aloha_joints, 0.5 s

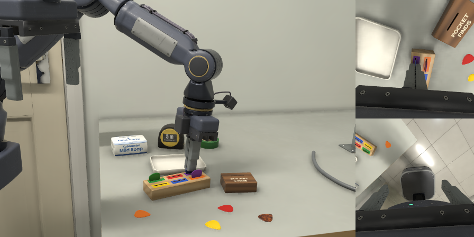R joints -39 33 -3 74 -14 86 39, 445 9 265, 0 0 -100, 0 -100 0, 110. L joints 6 48 -4 67 -14 67 47, 577 290 44, -6 -8 -99, 76 -65 0, 0. Torso joints 455. Camera 832 -399 378, -37 88 -29, 92 39 2
[0.106, 0.841, -0.075, 1.165, -0.238, 1.167, 0.819, 0.00, -0.686, 0.574, -0.051, 1.287, -0.252, 1.497, 0.686, 1.00, 0.455]

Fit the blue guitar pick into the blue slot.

[0.082, 0.801, -0.075, 1.143, -0.232, 1.238, 0.824, 0.00, -0.687, 0.574, -0.051, 1.287, -0.252, 1.497, 0.686, 1.00, 0.455]
